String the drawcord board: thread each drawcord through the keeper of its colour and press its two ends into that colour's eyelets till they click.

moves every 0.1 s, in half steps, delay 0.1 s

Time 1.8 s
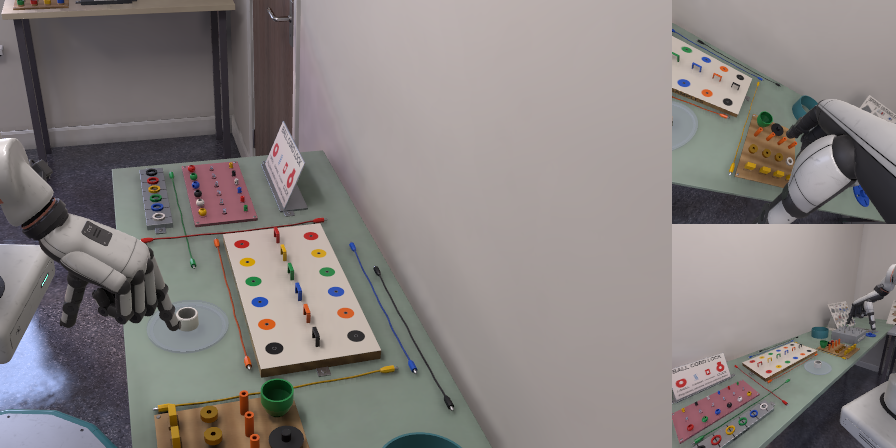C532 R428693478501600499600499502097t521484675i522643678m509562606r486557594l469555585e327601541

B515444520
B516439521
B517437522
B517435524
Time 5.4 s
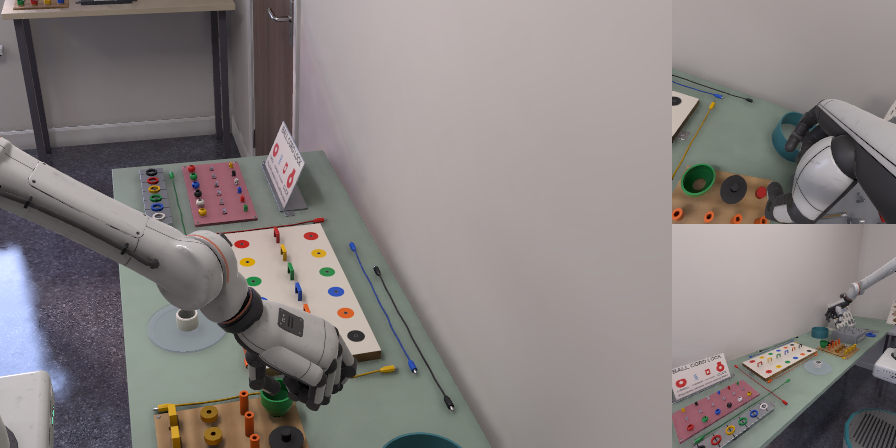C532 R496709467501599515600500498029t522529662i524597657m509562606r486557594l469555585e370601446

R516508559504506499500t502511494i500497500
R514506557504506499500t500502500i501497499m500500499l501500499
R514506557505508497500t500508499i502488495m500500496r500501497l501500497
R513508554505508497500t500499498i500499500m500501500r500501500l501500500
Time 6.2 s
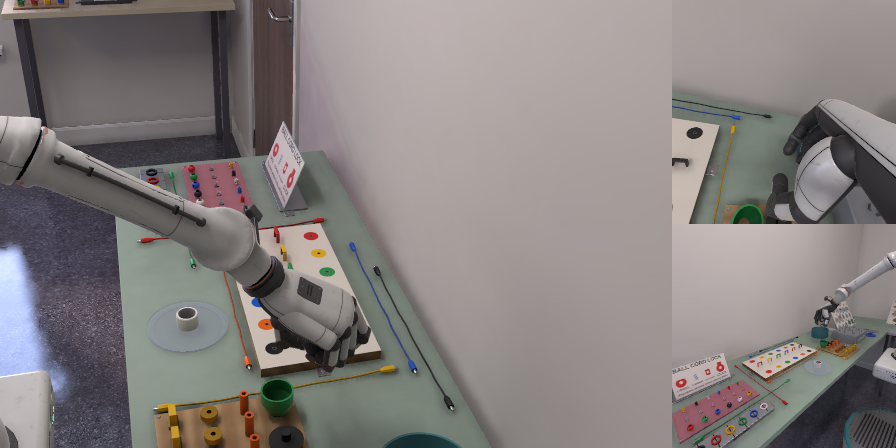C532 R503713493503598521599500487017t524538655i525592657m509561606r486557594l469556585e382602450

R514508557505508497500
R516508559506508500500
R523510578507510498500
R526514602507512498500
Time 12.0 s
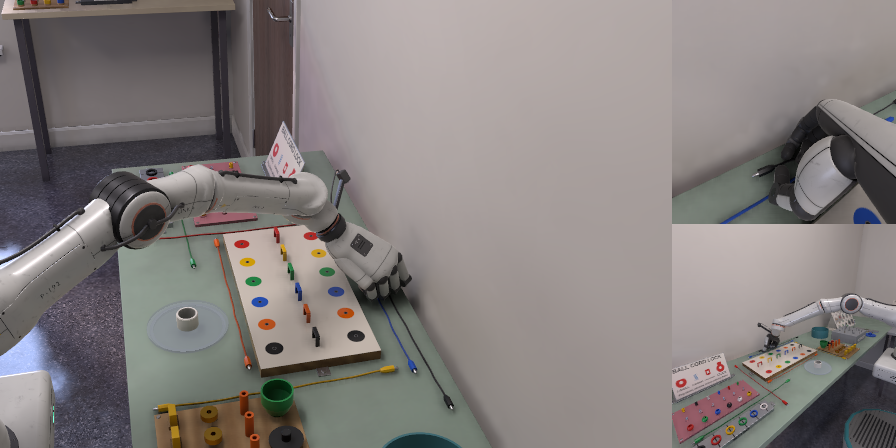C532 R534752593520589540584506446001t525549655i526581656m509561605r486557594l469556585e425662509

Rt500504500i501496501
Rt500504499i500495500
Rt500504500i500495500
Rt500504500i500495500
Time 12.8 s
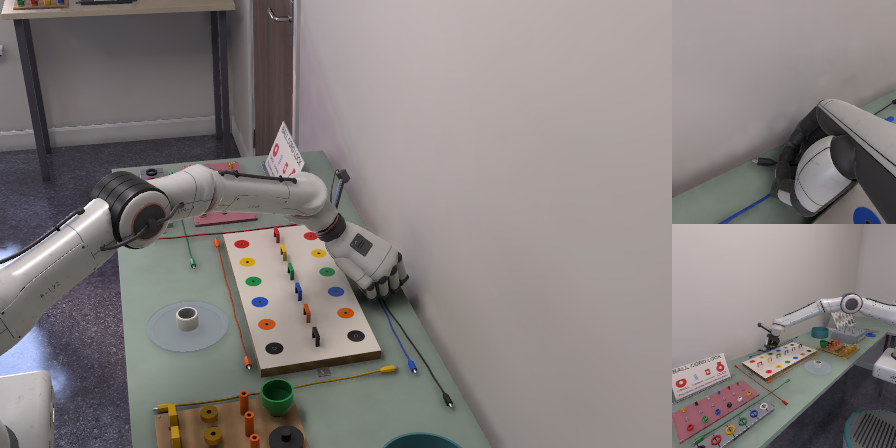C532 R534752593520589540584506446000t525555655i527575657m509561605r486557594l469556585e425662509

Rt500505497i501495497m500500498r500500497l501500498
Rt500508495i501492495m500499495r500500496l501501496
R497504497t501510495i502491495r500500496
R497502497i502491495m500500495r500500496l501501496
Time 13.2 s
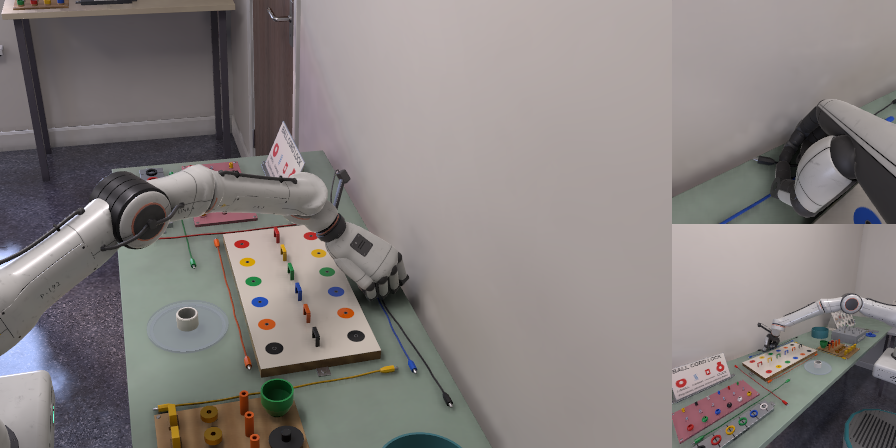C532 R534753593520589540584506446000t525556654i527574656m509561601r486557590l470556581e425662509

R497494497m500500495r500500496l501501497
R497484497m500500496r500500496l501501497
R497468497t500509496m500500496r500501496l500501497
R496452493500498500500t499506497i500494497m500500496r500501496l500500497
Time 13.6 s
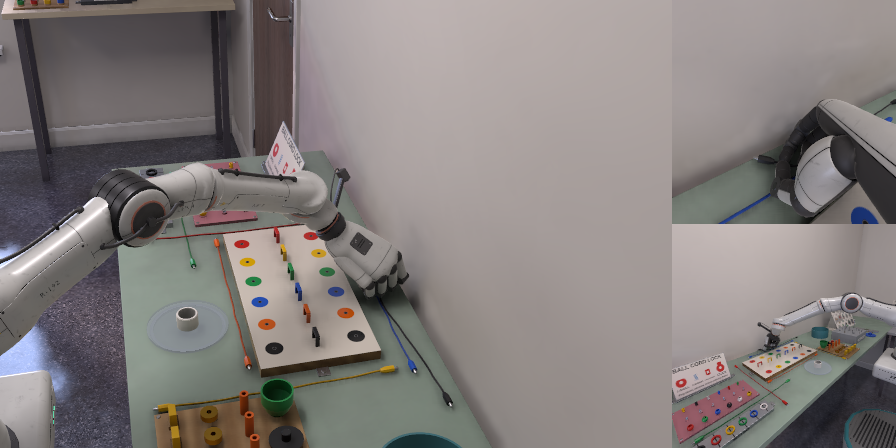C532 R534749593520589540584506446000t526556655i527574657m509561596r486558585l470558577e425659508

R495436482499494498500t499504498i500496498m500500496r500501496l500501497
R496418472497490495500i501495498m500501497r499501497l500501497
R492404464497488495500t500506497i501494497m500502498r499501497
R491404462497488497500t500507497m500502498r499502498l500501498
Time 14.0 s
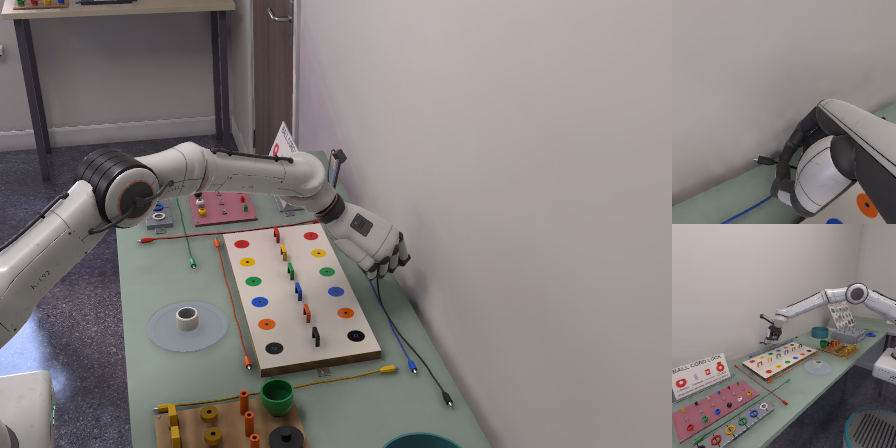C532 R533736589520589540587503450000t525555655i527574657m509562591r486559581l469559574e423650504

R493420467497490497500t500508496i501493496m500502498
R496448478497494497500t501509496i502492496r500502499
R497476491t501510495i502491495
hold
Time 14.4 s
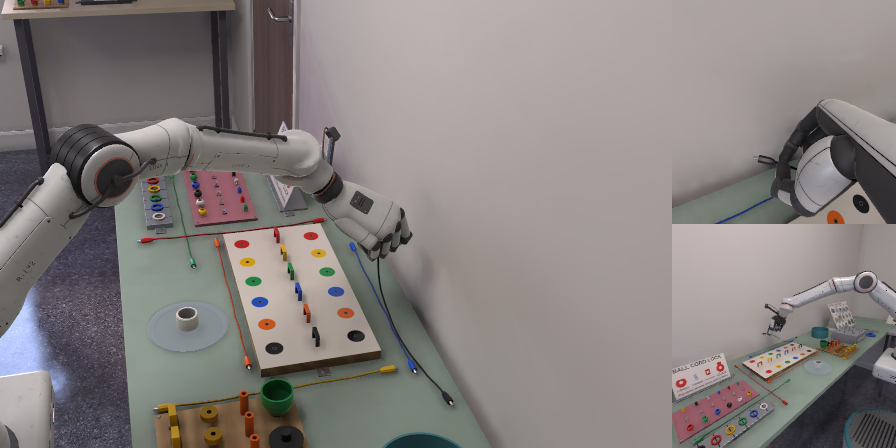C532 R532721583520590540590499456000t525556655i527574657m509564589r486561580l469560572e418636497

R499498498t500506497i501494497
Rt499504498i500496498
hold
Rm500500501l501500501
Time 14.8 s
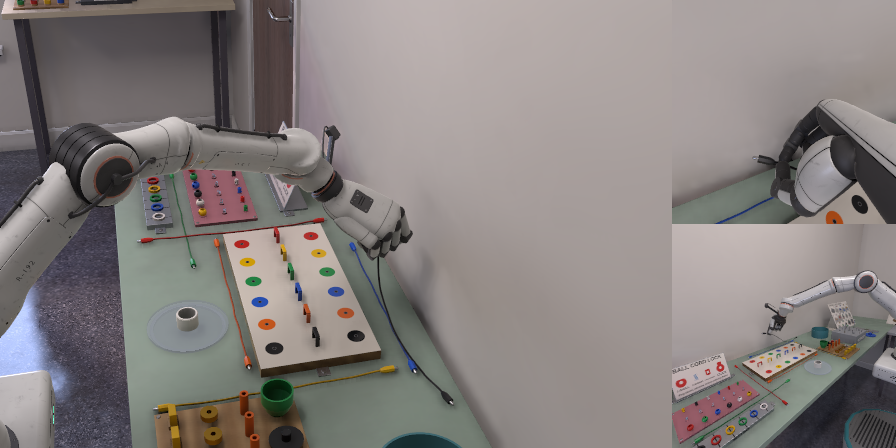C532 R532721583520590540590500456000t525555655i527574657m509564589r486561580l469560572e418636497

hold
Rr500500501
Rl500499500
hold
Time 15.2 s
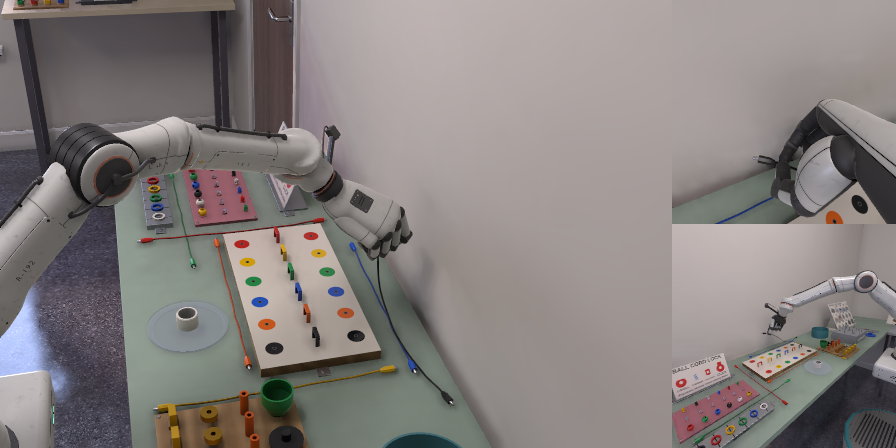C532 R532721583520590540590500456000t525555655i526574657m509564590r486561581l469559573e418636497

R501488490
R503468476
R507442456
R510420438500502500500
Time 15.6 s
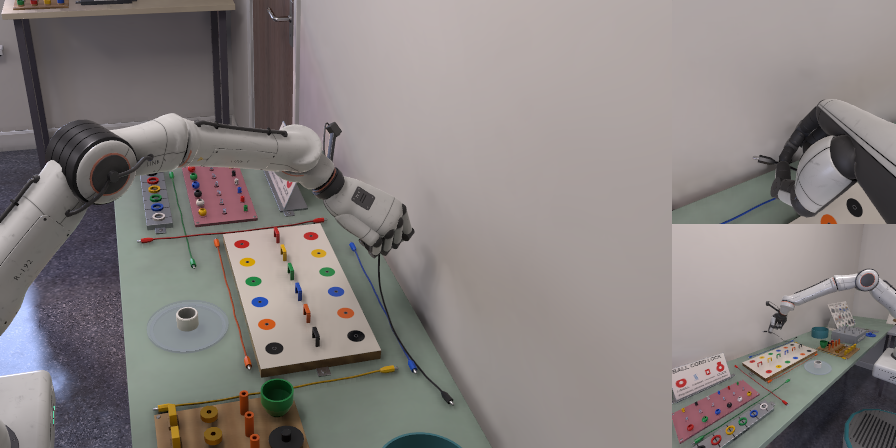C532 R533715579520590540590499456000t525555655i526574657m509564590r486561581l469559573e417632493

R514404427500504500500t500505497i501495497
R515400423499504502500t500506497i501494497r499500499
R515402423499504502500t500507496i501493496
R512402424500504500500t500508496m500500499r500501499l501501500
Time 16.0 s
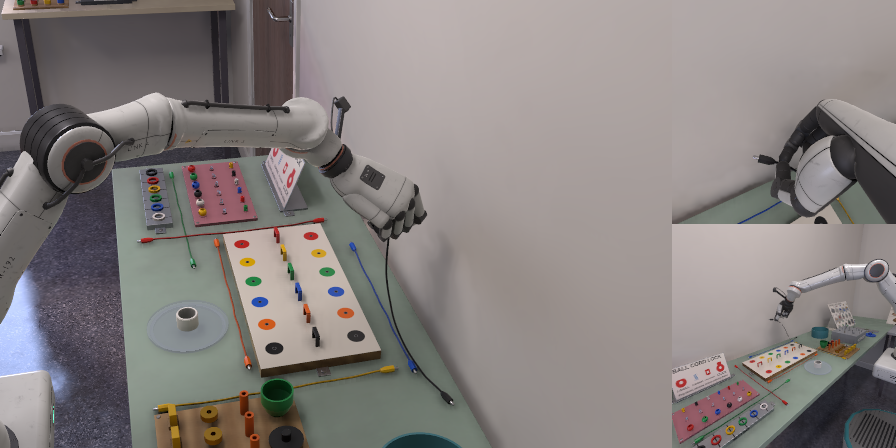C532 R536694562521589539588500453000t525555655i526574657m509564590r485561580l469559573e413622483

R512402426500506500500t501509495i502492495
R512402424499510502500t501510495i502491495
R511402422499512502500
R508402423498516499500
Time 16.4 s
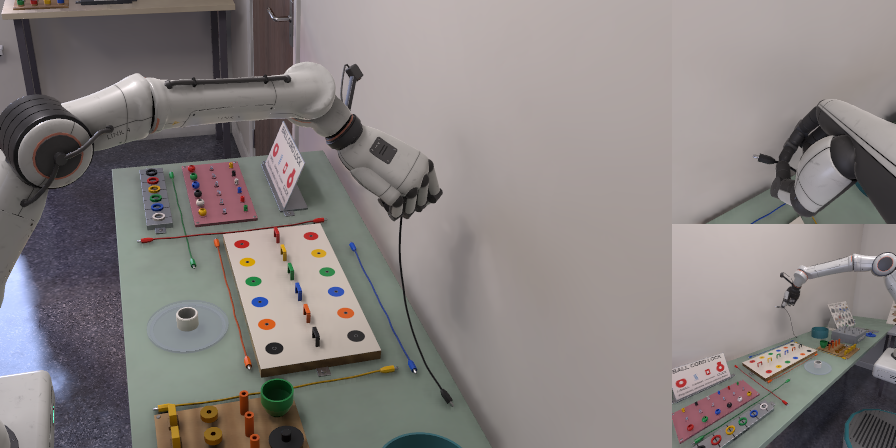C532 R539673546523589538585500448000t525556655i527574657m509564589r486561580l469560572e409616475

R506406425498518499500
R500412429499520502500
R490418436499522502500
R469430449498524499500
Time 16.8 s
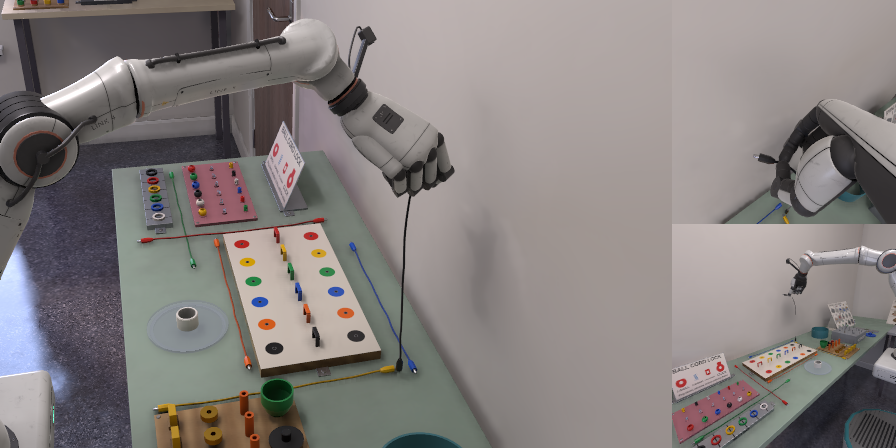C532 R539653531529589535576501436000t525556655i527574657m509564589r486561580l469560573e407613470

R448444459498524499500
R427458472498524499500
R408470485498524501500
R390482496498524501500
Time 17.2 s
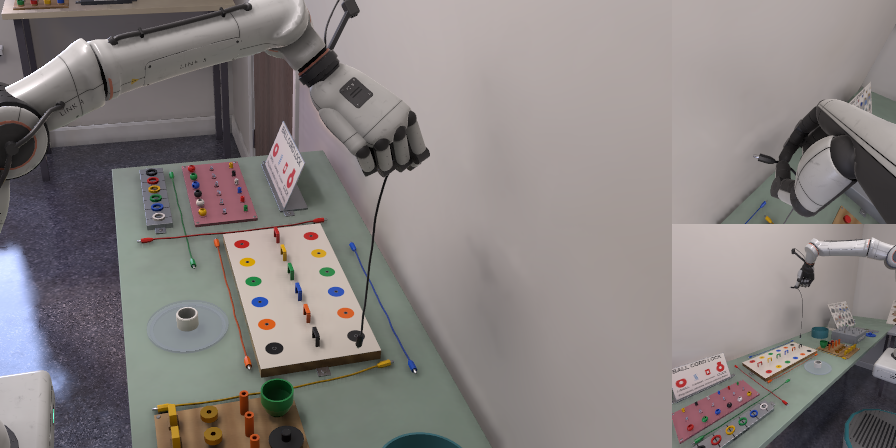C532 R524644524535589529564500423000t525556655i527574657m509564589r486561580l469560573e396608467

R383490500499522502500
R381492500499520502500
R382494498497520503500
R387496495497518503500
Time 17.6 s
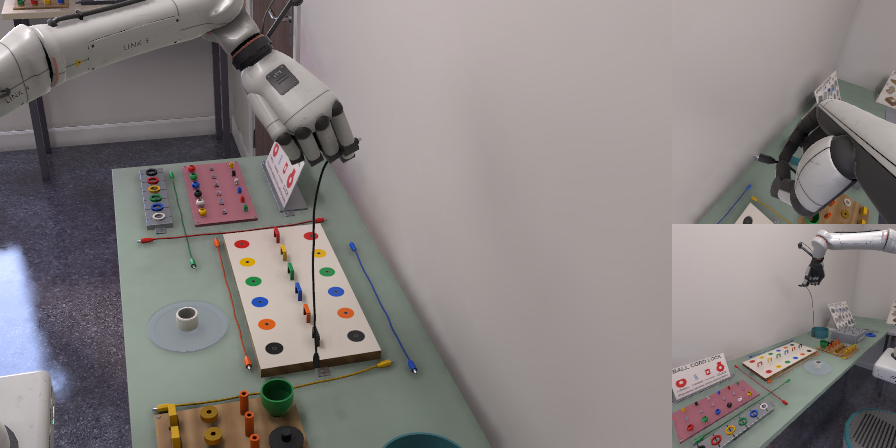C532 R502642523539589524552500415000t525556655i527574657m509564589r486561580l469560573e385604462

R391500494499516504500
R392500491499514504500
R395500489499512504500
R397502488499510504500
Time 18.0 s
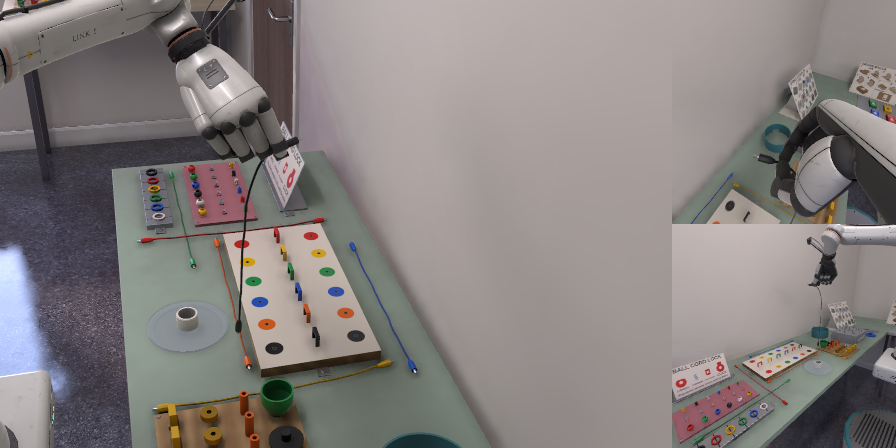C532 R475641521542589519541500409000t525556655i527574657m509564589r486561580l469560573e374602453

R398504486499510504500
R400504485499510502500
R401504483499508502500
R401506483499508504500
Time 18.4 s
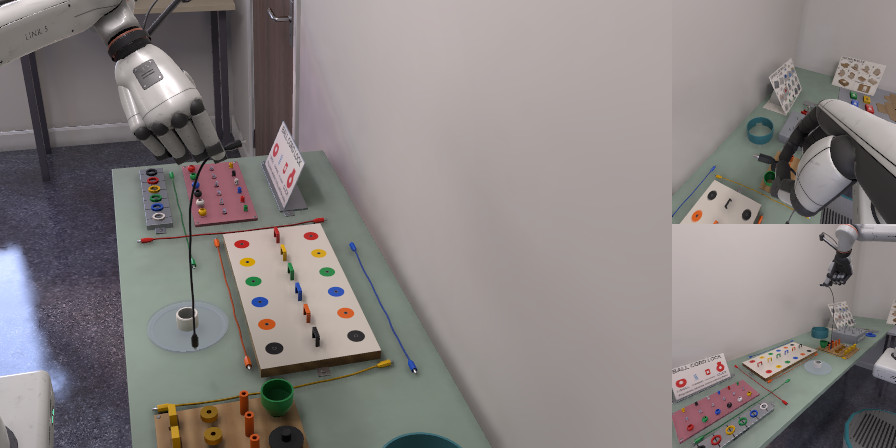C532 R453642518543589516535500406000t525556655i527574657m509564589r486561580l469560573e368601444

R400506485499508504500
R402504485499508504500
R410504486499508504500
R432504490499506504500
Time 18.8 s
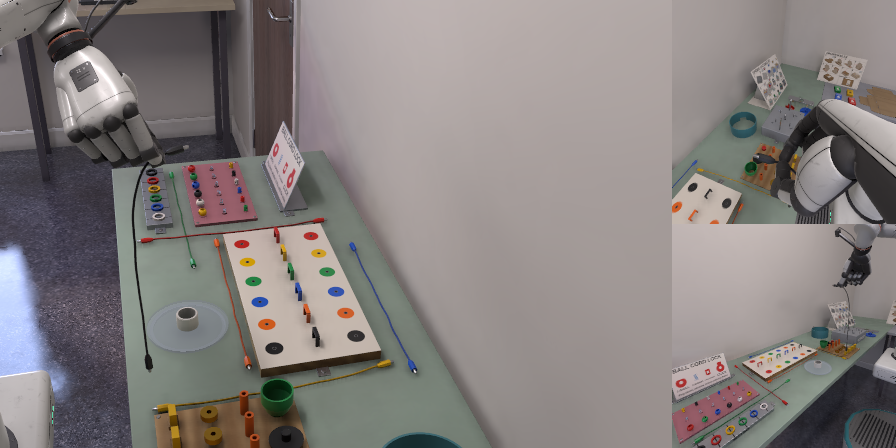C532 R432643514543589514530500404000t525556655i527574657m509564589r486561580l469560573e367602436

R456504493499504502500
hold
R496502499
Rt500508496i501492496
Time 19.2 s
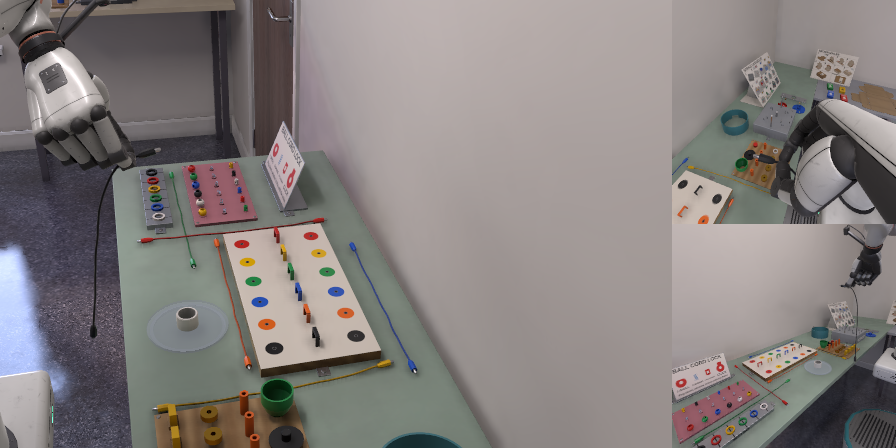C532 R426644513543589513528500404000t525556655i527574657m509564589r486561580l469560573e367602435

Rt500505497i501495497l500500499
Rt500504498i501496498
Rm500500501l501500500
R503500497
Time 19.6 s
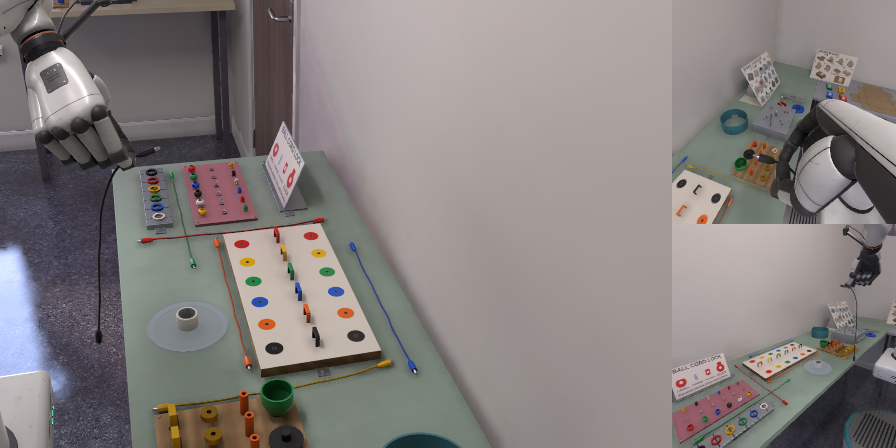C532 R426644514543590513528500404000t525555655i527574657m509564589r486561580l469560572e367602435

Rl501499501
R501500498r500499501
hold
hold
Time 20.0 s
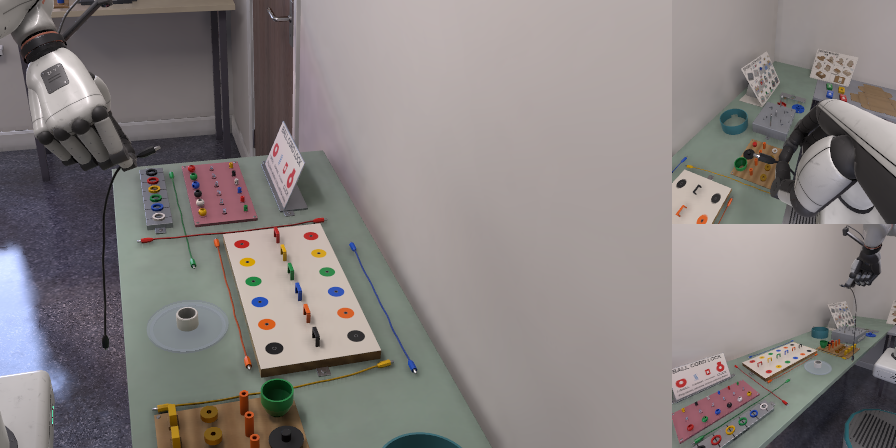C532 R426644514543590513528500404000t525555655i527574657m509564590r486560581l469559573e367602435

hold
hold
hold
hold
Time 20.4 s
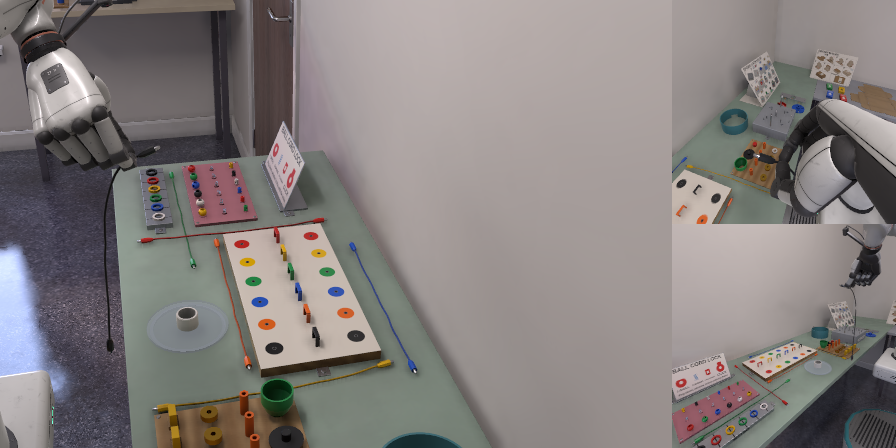C532 R426644514543590513528500404000t525555655i527574657m509564590r486560581l469559573e367602435

hold
hold
hold
hold
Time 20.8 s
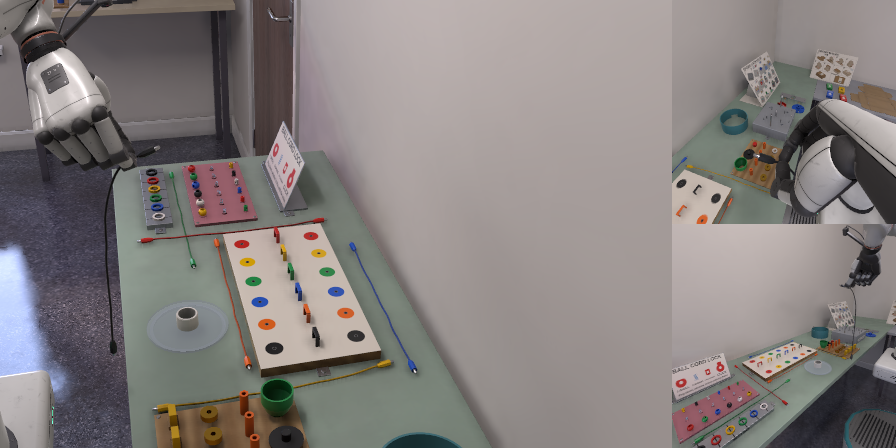C532 R426644514543590513528500404000t525555655i527574657m509564590r486560581l469559573e367602435

hold
hold
hold
hold
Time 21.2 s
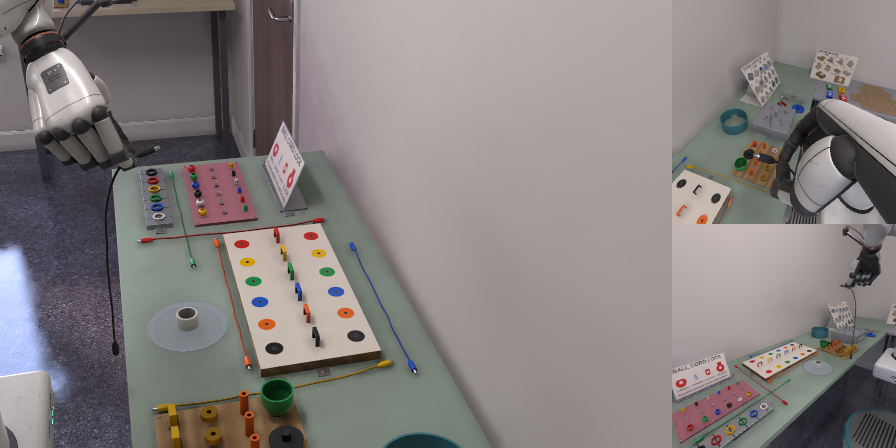C532 R426644514543590513528500404000t525555655i527574657m509564590r486560581l469559573e367602435

hold
hold
hold
hold
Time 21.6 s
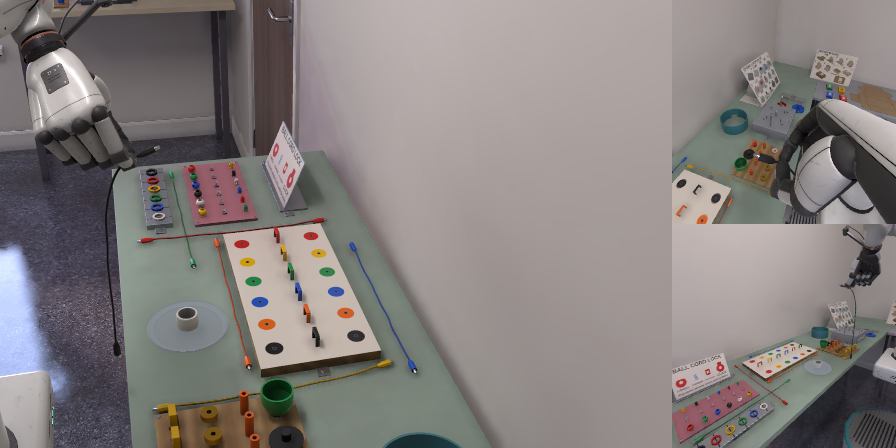C532 R426644514543590513528500404000t525555655i527574657m509564590r486560581l469559573e367602435

hold
hold
hold
hold
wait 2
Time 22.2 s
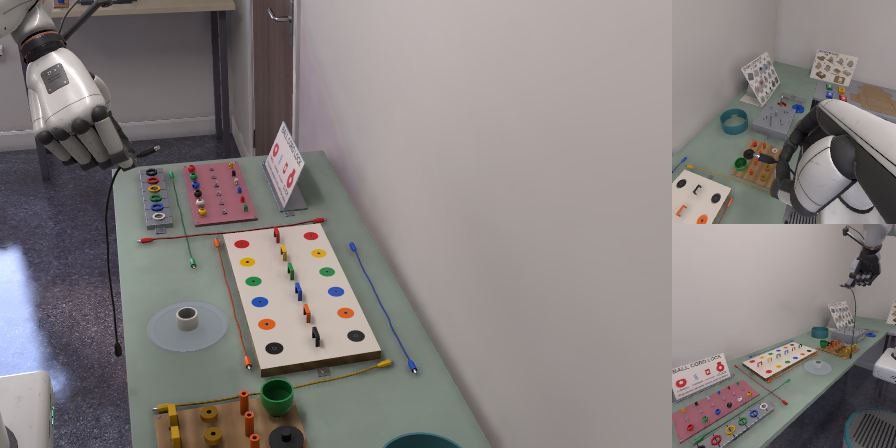C532 R426644514543590513528500404000t525555655i527574657m509564590r486560581l469559573e367602435

R501500498
R501508498e499510502
R501522498e499524502
R501536496e499536502
R501546496e500540500
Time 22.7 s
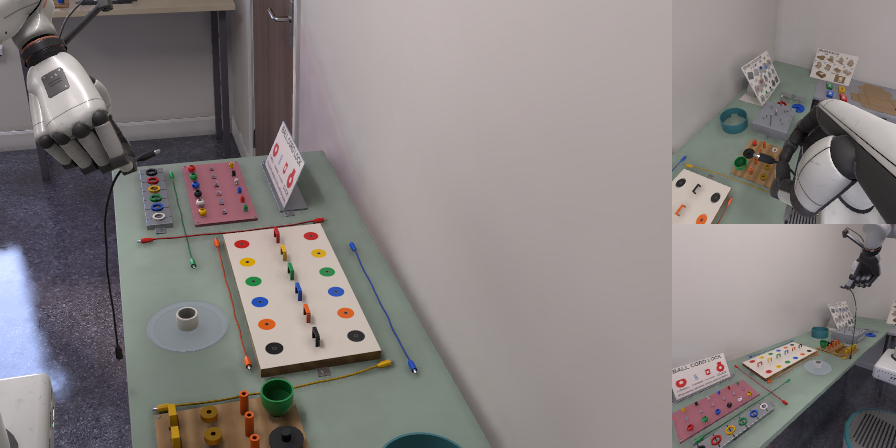C532 R426647514543590513528500404000t525555655i527574657m509564590r486560581l469559573e367604435

R501552498e500542500
R501546498e499542502
R501542498e499542502
R501538498e499542502
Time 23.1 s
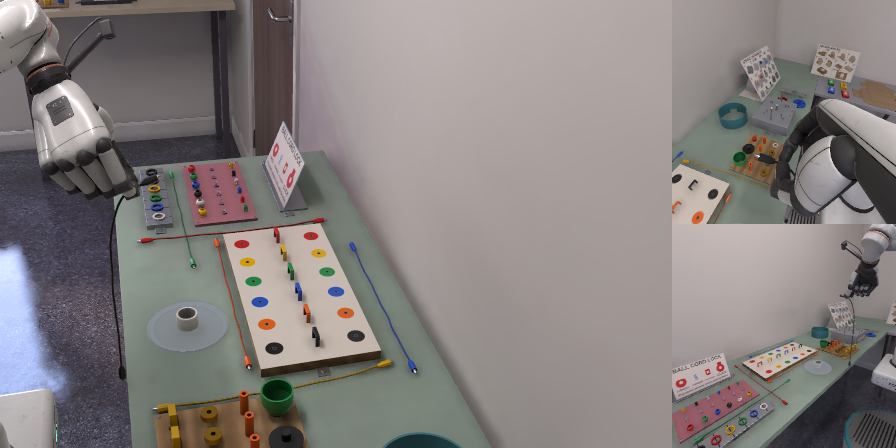C532 R426657514543590513528500404000t525555655i527574657m509564590r486560581l469559573e367614435

R501542498e499542502
R501540498e499542502
R501538496e499542502
R501538496e500542500
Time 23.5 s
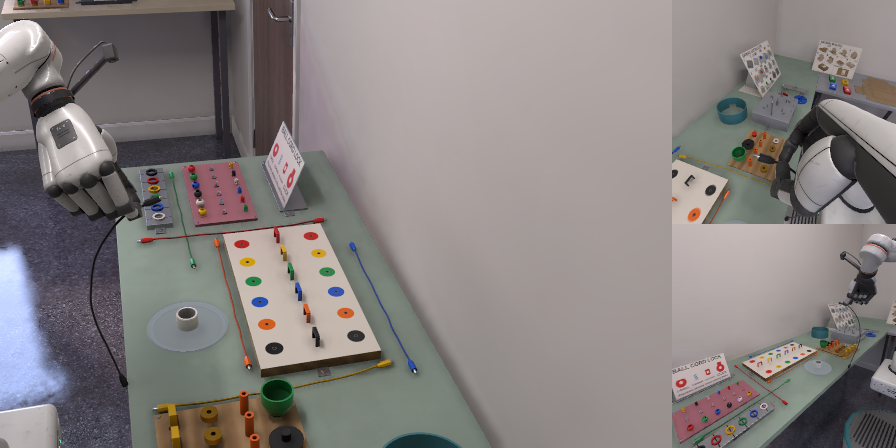C532 R426668514543590513528500404000t525555655i527574657m509564590r486560581l469559573e367625435

R501542498e499542502
R501536498e501542502
R501524498e501536502
R501510498e501520502
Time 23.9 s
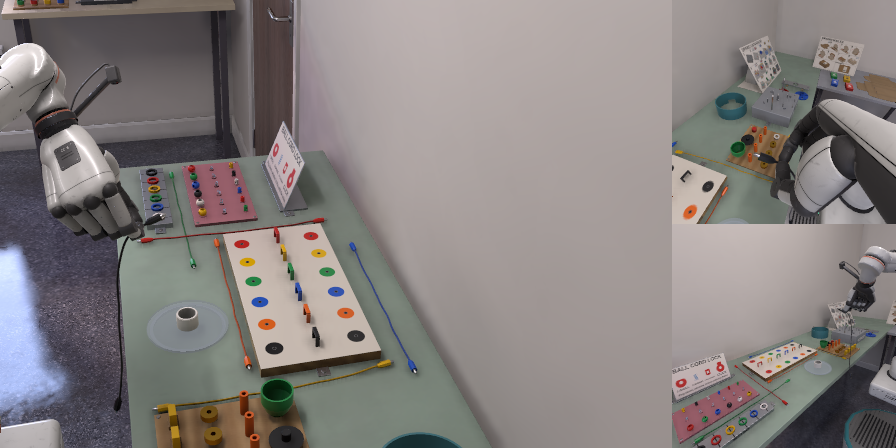C532 R426676513543590513528500404000t525555655i527574657m509564590r486560581l469559573e367634435

hold
hold
hold
R514520502
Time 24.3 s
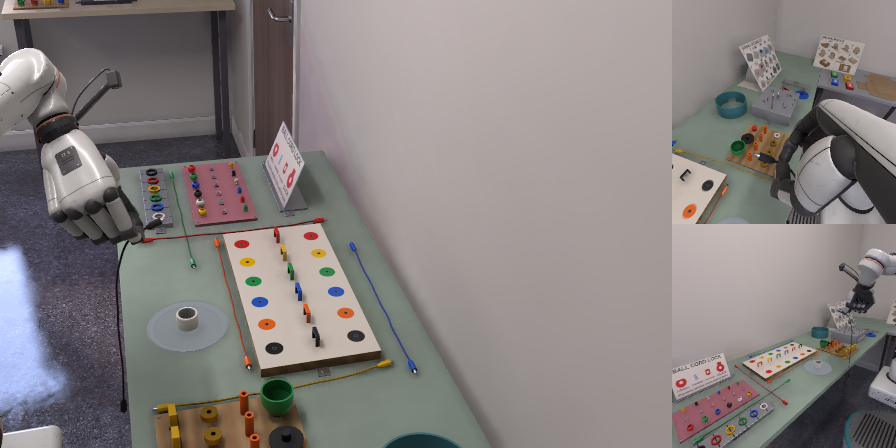C532 R427677514543590513528500404000t525555655i527574657m509564590r486560581l469559573e367635435

R533542508
R552564514t499505497i500495497
R566580518500502500500t500506497i501494497r499501499
R571590519t500507497l500501500
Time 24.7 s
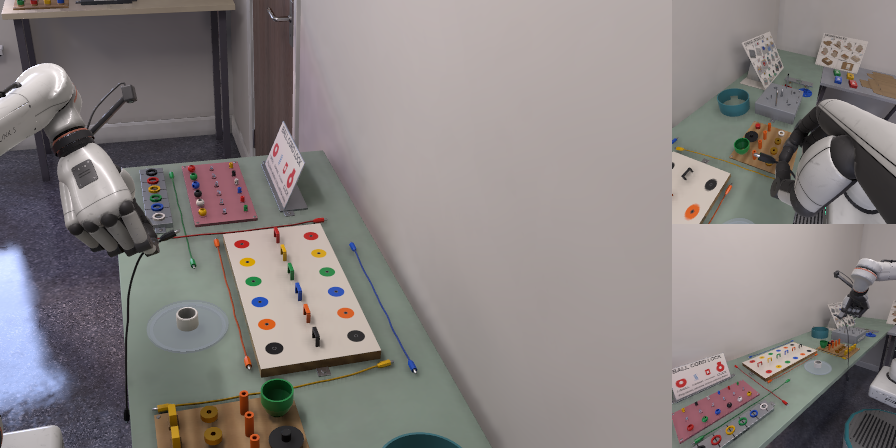C532 R435687516543590512527500404000t525555655i527574657m509564590r486560581l469559573e368634441

R572590517t500508496i501492496m500500499
R570588517t500509495i501492495
R571586519t500510495i501491495r500500499
R574588518i502491495
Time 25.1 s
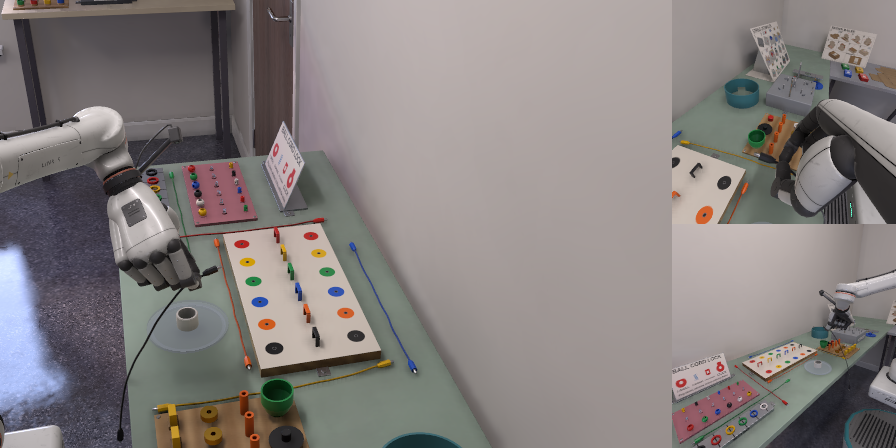C532 R449705520543590511526500404000t525555655i526574657m509564589r485561580l469560573e370634449

R572586517
R572586517l501500500
R572586517
R566580516
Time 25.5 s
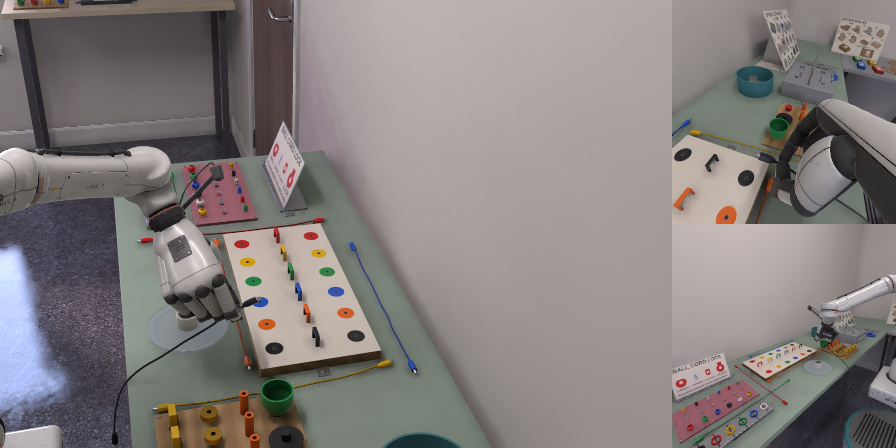C532 R465725525543590511526499403000t525556655i527574657m509564589r485561580l469560572e378636463

R561572514
R550560513
R541550510
R531536507
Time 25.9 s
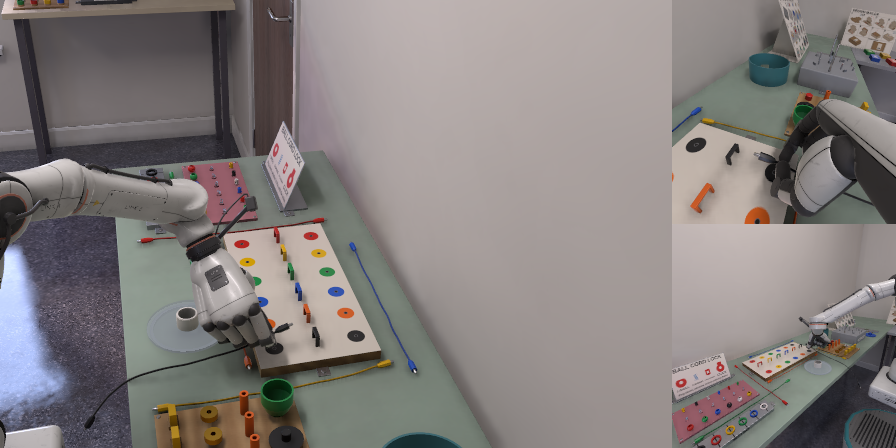C532 R480743529543590511526500403000t525556655i527574657m509564589r486561580l469560572e389642476

R520522504
R508510500
R502502499t500508496i501492496
Rt500509495i501491495
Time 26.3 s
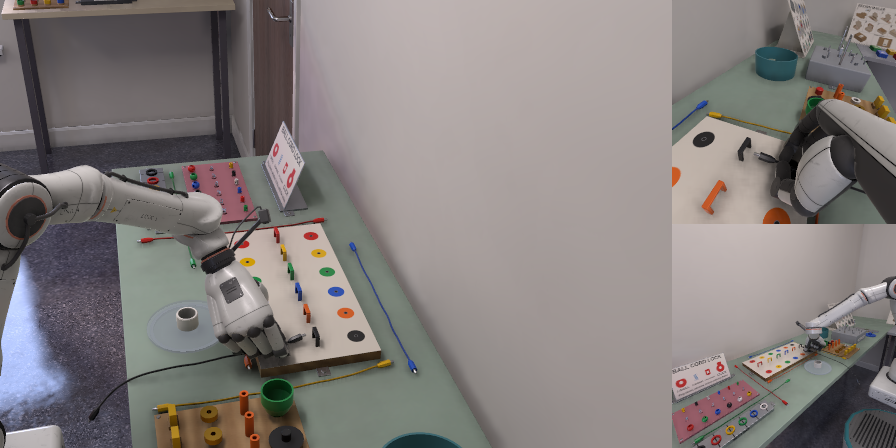C532 R484747530543590512527500404000t525556655i527574657m509564589r486561580l469560572e391643478

hold
hold
hold
hold
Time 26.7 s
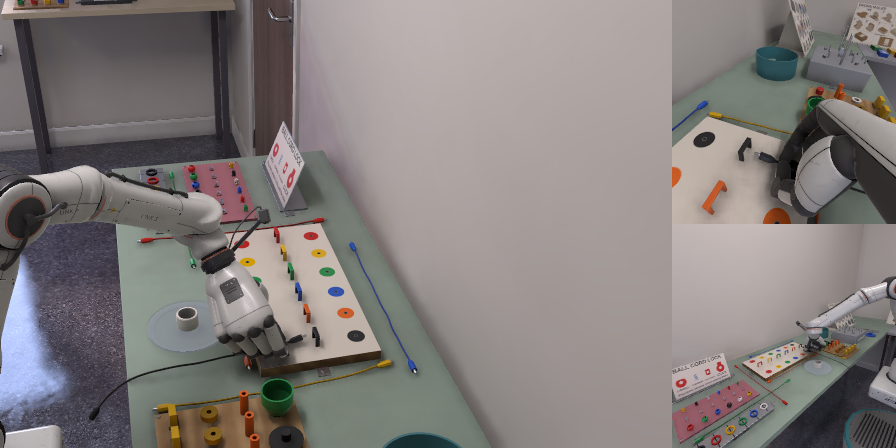C532 R484747530543590512527500404000t525556655i527574657m509564589r486561580l469560572e391643478

R504500499
R512500502
R520500504
R525500506
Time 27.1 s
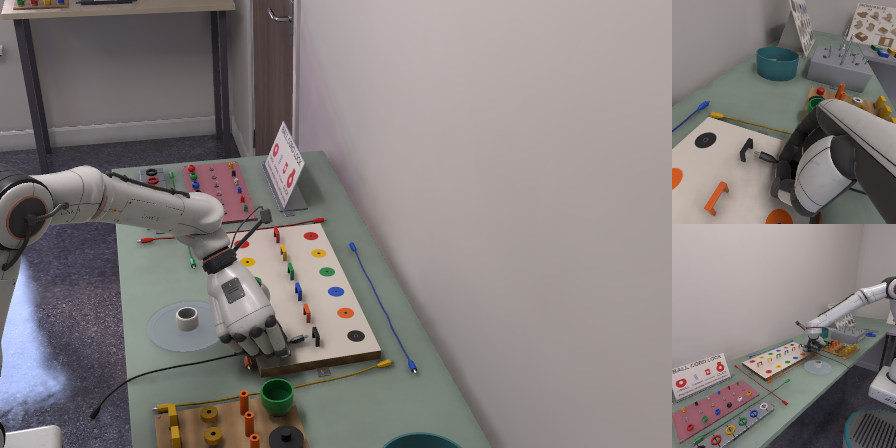C532 R485747530543590512527500404000t525556655i527574657m509564589r486561580l469560572e392644479

R528502504
R526502504
R524502503
R524502503
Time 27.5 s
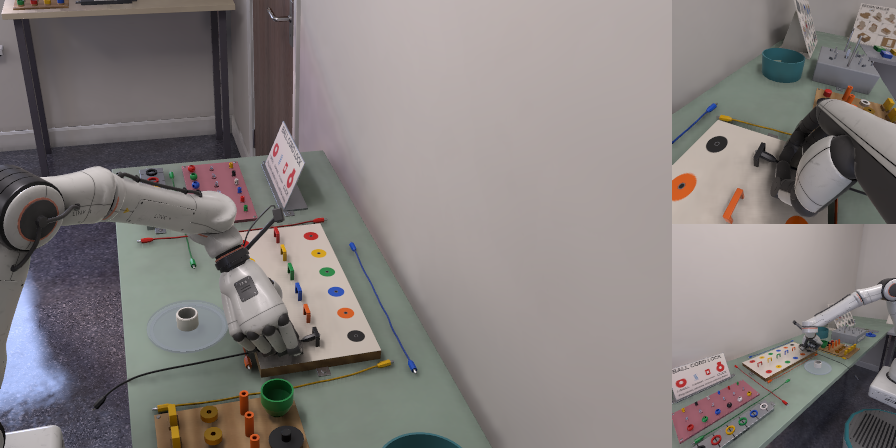C532 R491747532543590512527500404000t525556655i527574657m509564589r486561580l469560572e396646481

R522504502
R520504502
R515504500500500500500
R511504499
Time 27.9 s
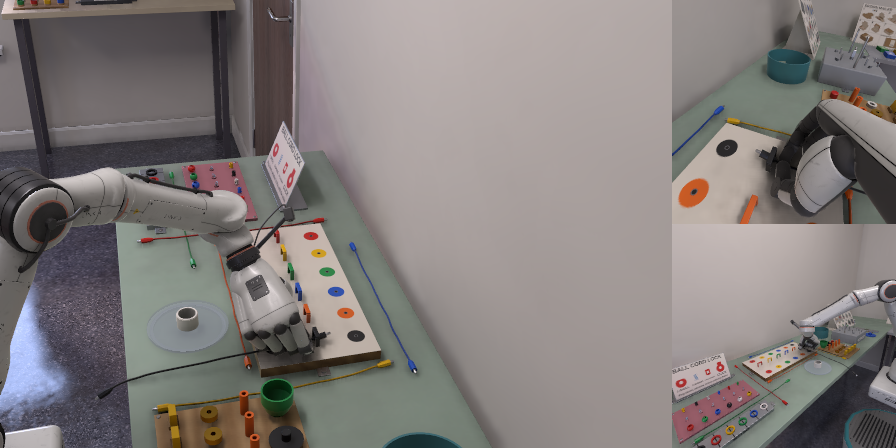C532 R496747533543590512527500404000t525555654i527574657m509564589r486561580l469560572e398647483

hold
R502504499
hold
hold
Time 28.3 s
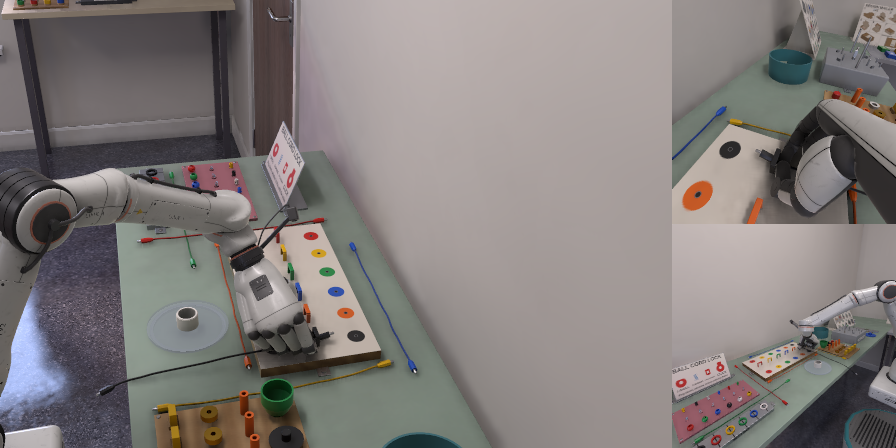C532 R497747533543590512527500404000t525555654i527574657m509564589r486561580l469560572e398648483

hold
hold
hold
hold
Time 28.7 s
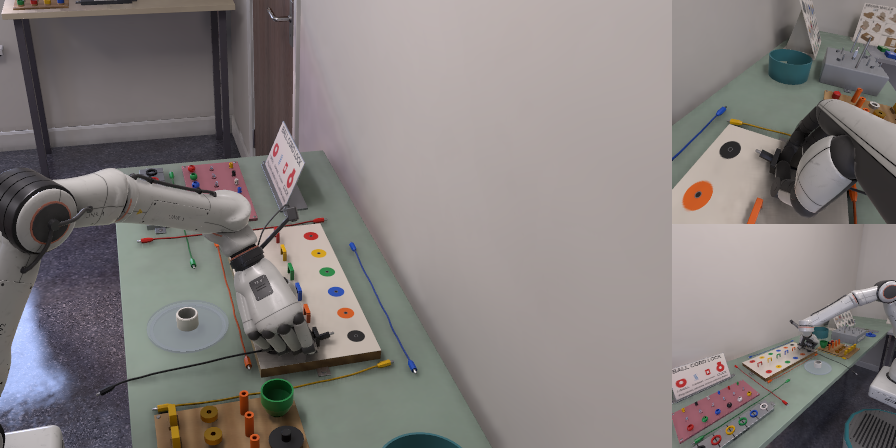C532 R497747533543590512527500404000t525555654i527574657m509564589r486561580l469560572e398648483

hold
hold
hold
hold
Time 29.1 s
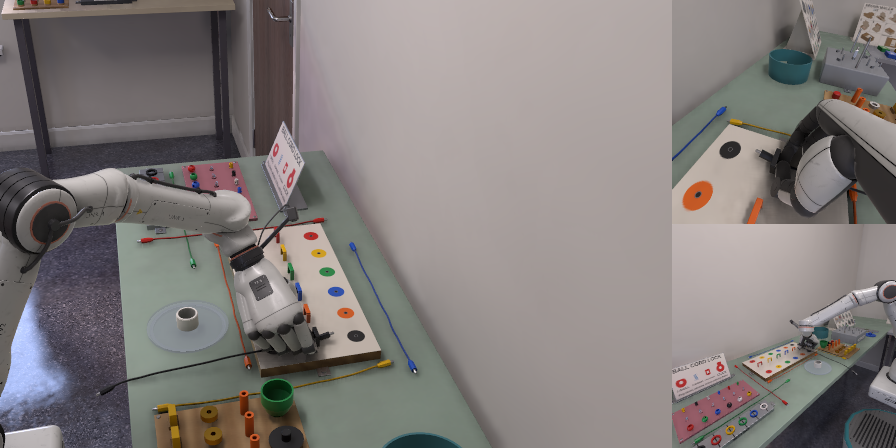C532 R497747533543590512527500404000t525555654i527574657m509564589r486561580l469560572e398648483

hold
Rt500507496i501494496m500499502r500499501l501499501
Rt500500498i500502498m500500503r500498506l500500504
Rt499493500i499510500m500498509r500497511l501497509
Rt499492501i498511501m499498514r500498506l501497510
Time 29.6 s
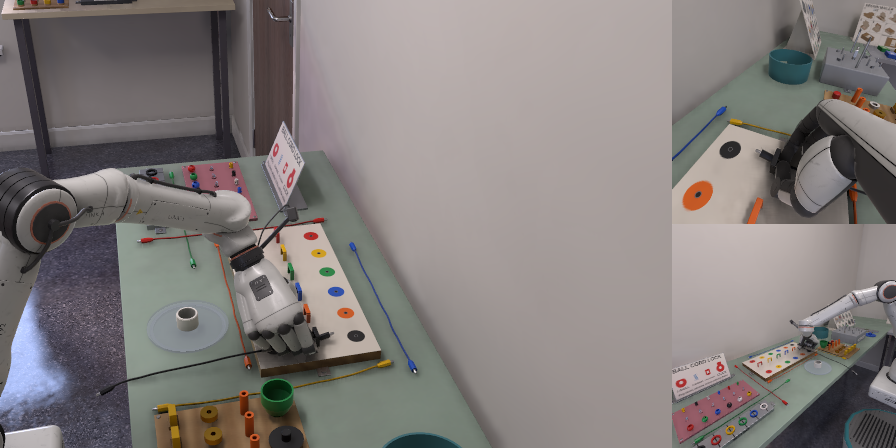C532 R497748533543590512527500404000t525555654i527575656m509563591r486560582l469559574e398648483

Rt499491502i498511502r500500503
Rt499492502i499508501m500501507r500500503l501499503
Rt500493502i499506501
Rt500494503r500500503
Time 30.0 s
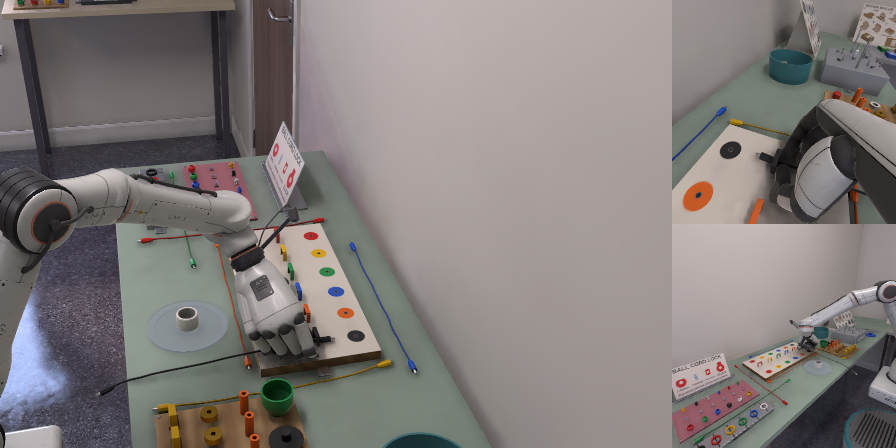C532 R497748533543590512527500404005t524548653i525587656m509562605r486558591l470555584e398648483

R498496499r500499502
R498486499t501499502i500501501
R490468497499500502500t501506499i501495499m500500497r500500498l500501498
R475448493498500506500t502511496i502491496m500499495r500500496l501500496
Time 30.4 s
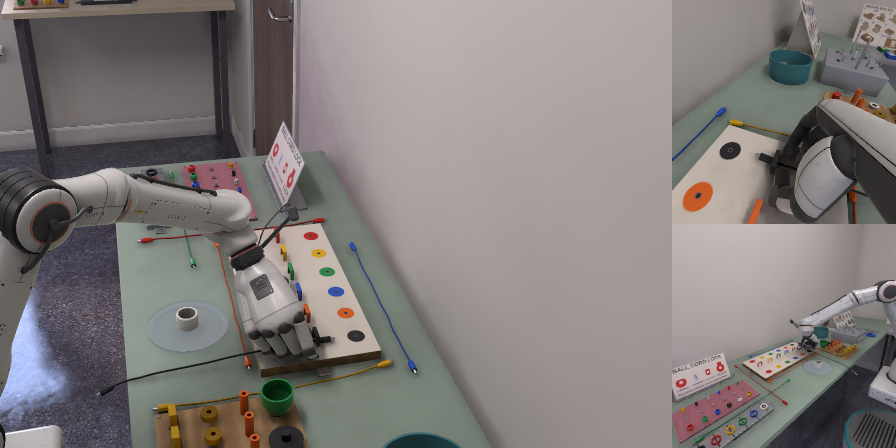C532 R497746533542590512527500404009t524545655i525590657m509562606r486557593l470555584e397647482

R450438487497500511500t501510496i501492496r500500496l501501496
R430436481495500515500t499496501i499501501m499500500r500500499l501500500
R413448476495500517500i499504503m500500503r500500503l500500503
R401466474494500519500
